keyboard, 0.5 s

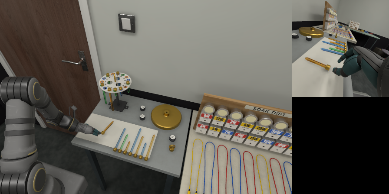R -247 789 555, 37 86 36, 84 -14 -53, 12, tips 13 22 104, 13 56 105, 5 37 62. Base. Camera 847, 1 69 72, 100 -1 0

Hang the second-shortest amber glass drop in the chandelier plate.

> d8 f10 w7 i4 q2 l2
